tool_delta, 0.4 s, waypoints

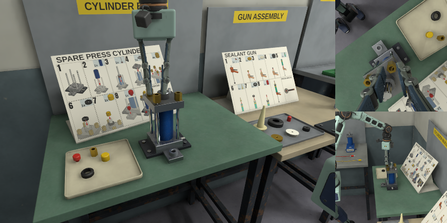R -31 181 532, 1 100 1, -100 1 -6, 25. Base. Camera 400, 0 44 90, 100 1 0

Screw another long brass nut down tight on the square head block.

R500500500499499397499 B500500500
